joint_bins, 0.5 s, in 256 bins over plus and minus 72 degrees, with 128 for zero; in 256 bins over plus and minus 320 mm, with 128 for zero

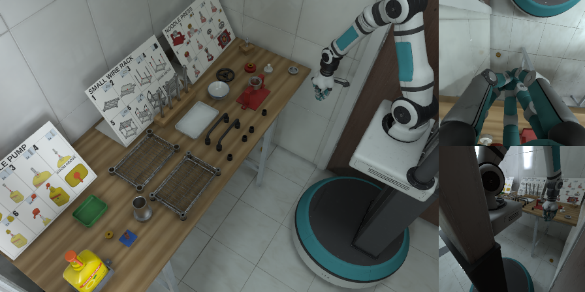R joints 26 28 127 0 25 -69, 426 -175 803, 0 0 -100, 73 68 0, 0, tips 0 -10 147, 12 -5 150, 5 3 150, -6 3 150, -13 -6 149. Torso joints 646. Base. Camera 167 1091 2093, 31 -49 -82, -84 -55 1

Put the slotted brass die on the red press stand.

128 128 128 128 128 128 0 128 128 128 128 128 128 128 128 128 128 128 128 128 128 128 110 128 128 128
